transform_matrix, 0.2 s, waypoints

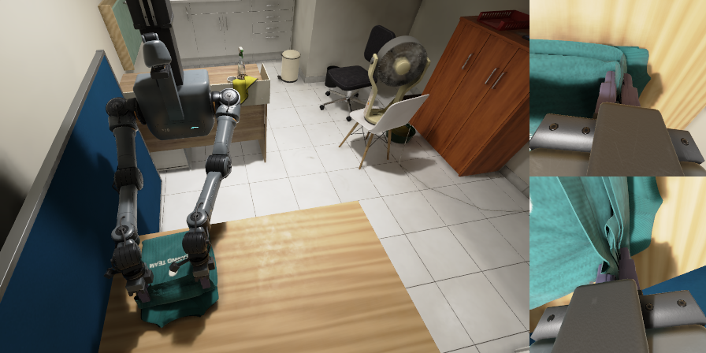R 775 -147 854, 31 1 -95, 95 5 31, 9. L 764 69 853, 32 1 -95, 95 4 32, 10. Base. Camera 1136 218 1838, -66 12 -75, 17 98 1
right matrix: -0.046 0.948 0.314 0.775 0.999 0.046 0.008 -0.147 -0.007 0.314 -0.950 0.854; gripper: 0.009
left matrix: -0.042 0.948 0.315 0.764 0.999 0.039 0.015 0.069 0.002 0.316 -0.949 0.853; gripper: 0.010
base: 0.000 0.000 0.000

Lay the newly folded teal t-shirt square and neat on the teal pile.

right matrix: -0.038 0.952 0.303 0.776 0.999 0.039 0.000 -0.147 -0.012 0.303 -0.953 0.847; gripper: 0.007
left matrix: -0.039 0.954 0.299 0.766 0.999 0.037 0.011 0.070 -0.001 0.299 -0.954 0.847; gripper: 0.007
base: 0.000 0.000 -0.001
